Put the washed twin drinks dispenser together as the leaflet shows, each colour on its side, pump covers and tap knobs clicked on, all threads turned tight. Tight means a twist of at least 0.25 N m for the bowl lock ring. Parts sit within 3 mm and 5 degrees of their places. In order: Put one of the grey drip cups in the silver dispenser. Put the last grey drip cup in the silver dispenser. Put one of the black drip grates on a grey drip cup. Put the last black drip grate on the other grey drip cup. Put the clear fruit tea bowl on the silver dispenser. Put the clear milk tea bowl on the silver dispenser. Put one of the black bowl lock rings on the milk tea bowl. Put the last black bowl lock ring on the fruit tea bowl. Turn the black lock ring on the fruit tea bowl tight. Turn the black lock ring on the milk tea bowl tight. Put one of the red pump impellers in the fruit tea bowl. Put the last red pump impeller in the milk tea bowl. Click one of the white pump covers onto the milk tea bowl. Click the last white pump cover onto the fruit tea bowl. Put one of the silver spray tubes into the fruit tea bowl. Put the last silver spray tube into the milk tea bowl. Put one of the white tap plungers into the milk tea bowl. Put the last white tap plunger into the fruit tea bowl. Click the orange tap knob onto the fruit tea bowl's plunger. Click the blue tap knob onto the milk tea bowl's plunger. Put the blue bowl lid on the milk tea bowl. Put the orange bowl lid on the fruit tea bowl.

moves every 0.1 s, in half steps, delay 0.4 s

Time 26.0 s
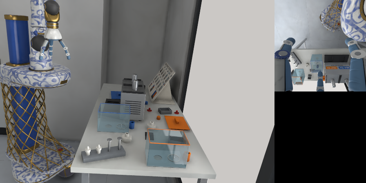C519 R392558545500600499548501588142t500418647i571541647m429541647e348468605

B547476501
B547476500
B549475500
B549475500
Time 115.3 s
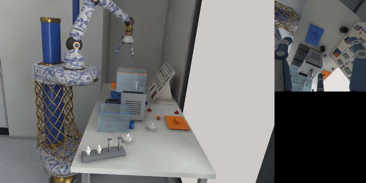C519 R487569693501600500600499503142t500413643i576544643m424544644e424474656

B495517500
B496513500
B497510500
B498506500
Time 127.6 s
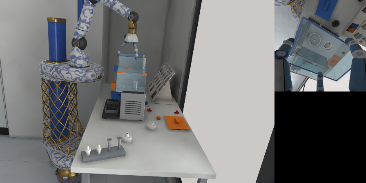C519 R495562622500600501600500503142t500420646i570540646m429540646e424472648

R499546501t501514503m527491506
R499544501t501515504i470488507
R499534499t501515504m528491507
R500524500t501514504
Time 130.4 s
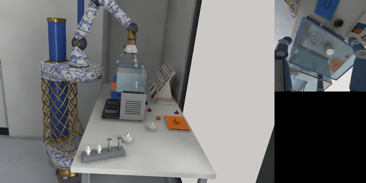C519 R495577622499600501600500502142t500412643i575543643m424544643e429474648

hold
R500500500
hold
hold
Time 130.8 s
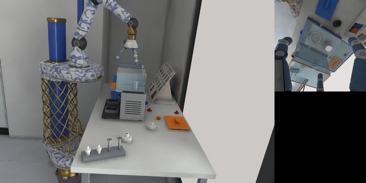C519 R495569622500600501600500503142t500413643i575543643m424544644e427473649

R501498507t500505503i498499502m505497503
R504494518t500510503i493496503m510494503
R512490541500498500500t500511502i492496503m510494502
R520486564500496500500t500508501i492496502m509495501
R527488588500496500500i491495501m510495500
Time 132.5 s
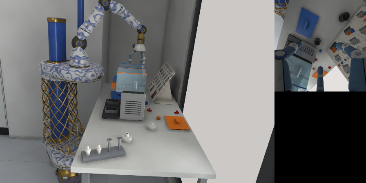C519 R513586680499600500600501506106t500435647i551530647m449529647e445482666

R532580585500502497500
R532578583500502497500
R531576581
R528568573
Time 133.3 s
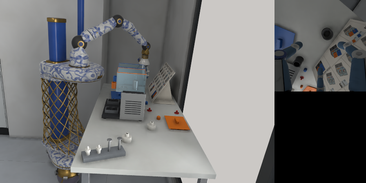C519 R526619717499600499600501504107t500438646i553530647m447531647e465512688

R503508506
R503502500
hold
hold
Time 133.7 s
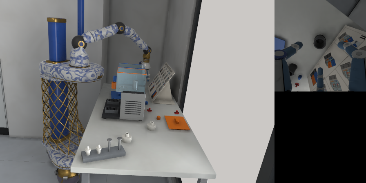C519 R529626725499600500600501503107t500438646i553530647m447531647e468522692

hold
hold
R497510500t500508500i495497500m505497500
R496524501t500513500i490495500m510494500
R493546501500500497500t500512500i490494500m510494500
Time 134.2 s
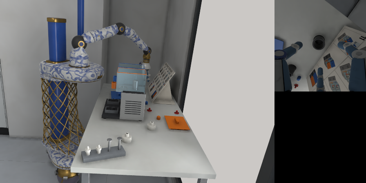C519 R529627725499600500600501503107t500438646i553530647m447531647e468522692

R490562501i490494500m510494500
R493560501t500503500i490494500m510494500
R496550501t500503500i490494500m510494500
R497532500t500508500i490494500m510494500
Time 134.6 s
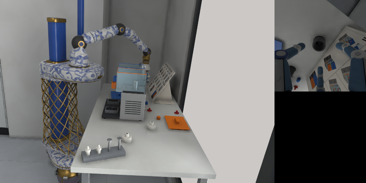C519 R528632725500600500600500503087t500450646i545526647m455526647e469524693

R499518499t500512500i489494500m510494500
Rt500512500i494497500m509495500
Rt500512500i495497500m505497500
Rt500501500i497498499m502499499
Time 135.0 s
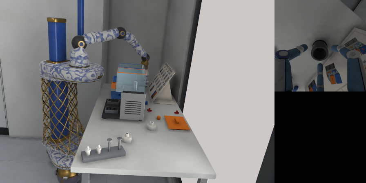C519 R527643726500600500600500503066t500455646i534519647m466519647e470531694

Rt500505498i488493496m511494496
Rt500513495i478487490m521488490
Rt500520492i473485486m526486486
Ri474486487m525487487
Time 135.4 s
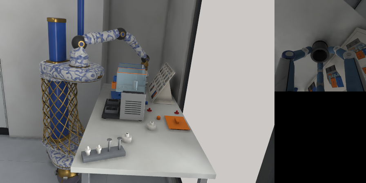C519 R527644725501600500600499503048t500467647i528516647m473516647e470532694

hold
hold
R500496500i475486487
R500492500
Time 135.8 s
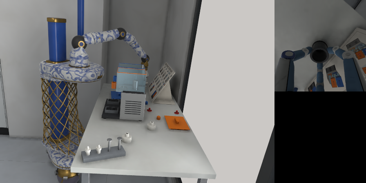C519 R527644725501600500600499503044t500468646i525514646m475514645e470532694

R500482497
R499468493
R496446482
R493428470
R491414453e476422476
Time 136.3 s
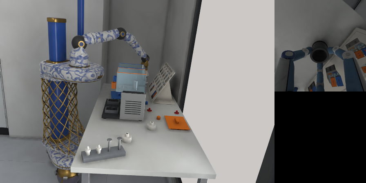C519 R527643725501600500600499503044t500468645i526514646m475514645e470530694

R487406438
R484404426
R482406418
R482408415
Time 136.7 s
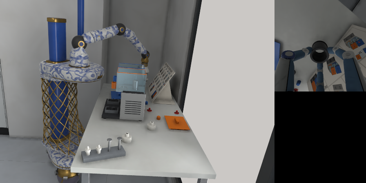C519 R526630720501600500600499503044t500468645i526514646m475514645e467517690

R482410415499500504500
R482410415
R482412415
R480412413
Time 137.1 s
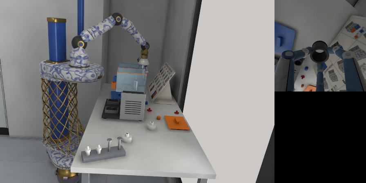C519 R523610704502600501600498503044t500468645i526514646m475514645e459498679

R480410411499502501500m524486488
R480412411
R482414409
R482416409499500504500
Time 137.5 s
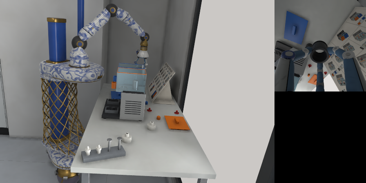C519 R519591686501600500600499503044t500468645i526514646m475514645e449486668

R482420406
R481432399
R481446394
R481464388
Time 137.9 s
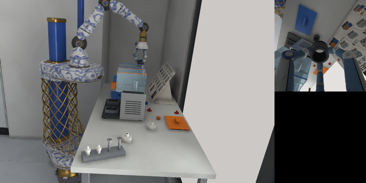C519 R515572666500600500600500503044t500468645i525514646m475514645e439478659

R482484389
R483502402
R487516421
R492522449
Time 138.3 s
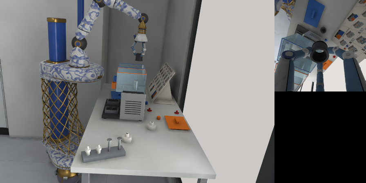C519 R510559644499600500600501503044t500468645i525514646m475514645e433475653

R496524473
R499518490
R500508497
hold
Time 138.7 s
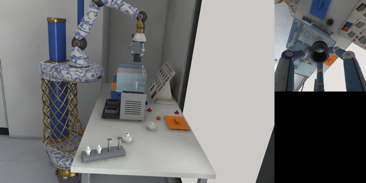C519 R507560624499600500600501503044t500468645i525514646m475514645e434476648

R499500501
hold
hold
hold
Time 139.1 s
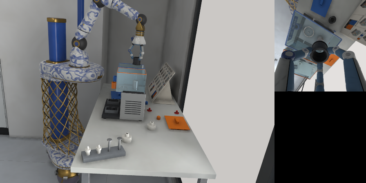C519 R507563622499600499600501503044t500468645i525514646m475514645e435476647

R500504500
R500514500501500501500
R499536501
R499556501503500500500
R499564501
R500560500
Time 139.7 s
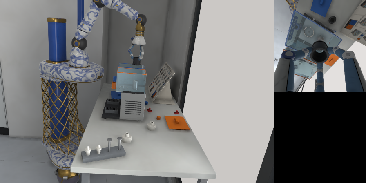C519 R507564622499600499600501503044t500468645i525514646m475514645e435476647

R500546500
R499530499
R497526500
R499530501
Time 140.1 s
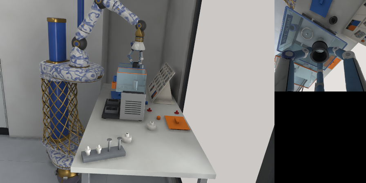C519 R507576622498600501600502503044t500468645i525514646m475514645e440479646

R500540500
R500546500e523512503
R500540500
R499528501
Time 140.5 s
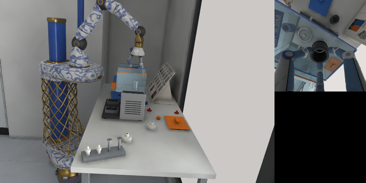C519 R507584622498600501600502503044t500468645i525514646m475514645e442480645

R499516501
R500508500
hold
hold
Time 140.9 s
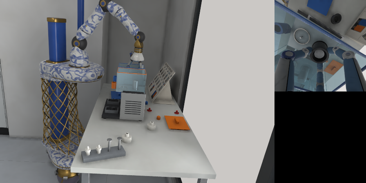C519 R507592622498600501600502503044t500468645i525514646m475514645e447483645

Rt500510497i487492495m513493496
Rt500501500i499500500m501500500
Rt500499500i501500500m499500500
Rt500499500i501501500m499501500
Rt500498500i501501500m499501500
Rt500498500i502501500m499501500
Rt500497500i502501500m498501500
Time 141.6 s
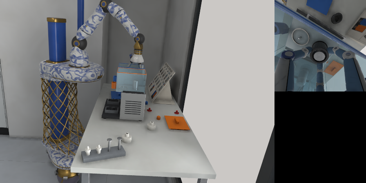C519 R507594622499600501600501503047t500466646i526515646m473514646e447483645

Rt500499500
Rt500501500i502501500m498501500
Rt500501500i503502500m498502500
R500494500i503502500m498502500
R500484500t500499500
R500462500m499501500
